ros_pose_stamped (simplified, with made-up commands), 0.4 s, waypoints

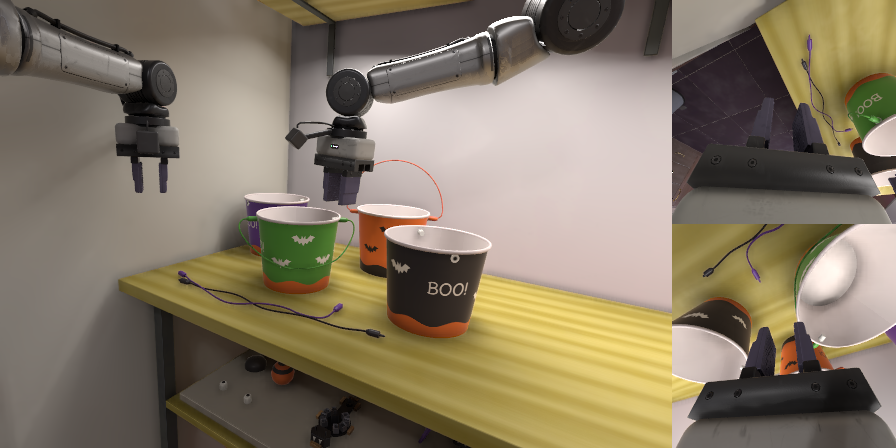R 214 -177 195, 5 4 -100, 77 63 6, 26. L 266 159 195, -1 0 -100, 29 -96 0, 27. Base. Camera -407 -73 275, 97 -15 -21, -15 -99 6
right_pose: {position: {x: 0.2138, y: -0.1766, z: 0.1947}, orientation: {x: 0.428, y: 0.903, z: 0.028, w: 0.012}}
right_gripper: {position: 0.0262}
left_pose: {position: {x: 0.2658, y: 0.1588, z: 0.1947}, orientation: {x: 0.990, y: 0.144, z: -0.004, w: 0.001}}
left_gripper: {position: 0.0268}
base: {forward: 0.0000, left: 0.0000, turn_left: 0.000}

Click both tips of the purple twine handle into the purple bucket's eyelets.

right_pose: {position: {x: 0.1429, y: -0.1659, z: 0.0903}, orientation: {x: 0.325, y: 0.946, z: 0.005, w: -0.002}}
left_pose: {position: {x: 0.3106, y: 0.1181, z: 0.0902}, orientation: {x: 0.948, y: 0.319, z: 0.001, w: -0.002}}
base: {forward: -0.0001, left: 0.0000, turn_left: 0.000}
